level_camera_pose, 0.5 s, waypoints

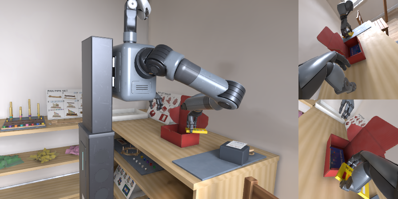R 266 331 1198, 0 100 2, 5 -2 100, 50, tips 19 16 124, 27 82 125, 6 82 124, -16 82 121. L 54 269 1542, -1 100 0, -76 -1 65, 50, tips 17 -14 123, 27 -80 124, 6 -80 125, -13 -40 67. Base. Camera 1216, 0 13 99, 100 -3 0
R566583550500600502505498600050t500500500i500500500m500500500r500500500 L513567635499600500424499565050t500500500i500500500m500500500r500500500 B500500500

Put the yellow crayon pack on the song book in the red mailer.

R559588572499600502452497588036t501525495i499486499m500492499r500495500 L513567636499600500424499565050m500501500
